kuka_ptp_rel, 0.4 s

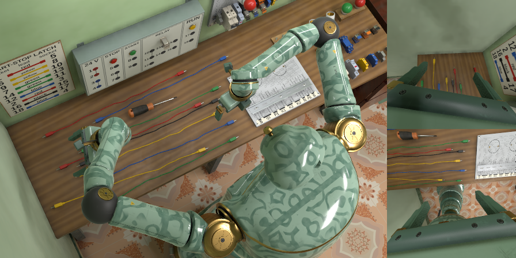R joints 109 31 -94 124 -110 104 -120, 339 -88 1133, 0 0 -100, 0 -100 0, 110. L joints 120 43 -140 104 -143 94 -80, 514 406 1062, 28 60 -75, 90 -43 0, 110. Torso joints 406. Base. Camera 17 493 2606, 21 -27 -94, -60 -79 10

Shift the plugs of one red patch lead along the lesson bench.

R: PTP_REL {A1 1.07, A2 0.02, A3 0.22, A4 1.35, A5 0.00, A6 -0.15, A7 1.41}
L: PTP_REL {A1 1.77, A2 0.66, A3 -0.55, A4 1.84, A5 -0.68, A6 0.53, A7 0.82}
SET_torso({t1 -31.4})
